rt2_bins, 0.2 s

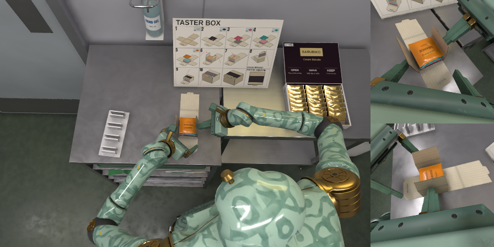R 450 -50 901, 29 64 -72, 91 -41 0, 0. L 431 32 895, 32 -62 -71, -89 -45 -1, 110. Base. Camera 117 144 1934, 33 -13 -93, -35 -94 0

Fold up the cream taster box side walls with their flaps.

0 128 129 128 128 128 128 255 132 119 123 124 126 173 0 128 128 128
